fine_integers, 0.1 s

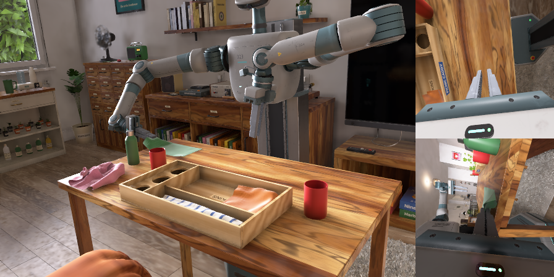R 437 -379 36, 0 99 -17, 0 -17 -99, 2. L 439 170 130, 1 -17 -98, -100 0 -1, 16. Base. Camera 1425 802 460, -73 -63 -28, -64 77 -6
43676,-37923,3582,-17415,-50,-8,227,43875,17004,13037,21352,-21349,1953,1596,0,0,0

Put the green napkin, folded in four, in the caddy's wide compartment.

43691,-36582,7248,-19046,-60,-52,12,43869,17047,13033,21355,-21349,1962,1596,-4,-8,-3
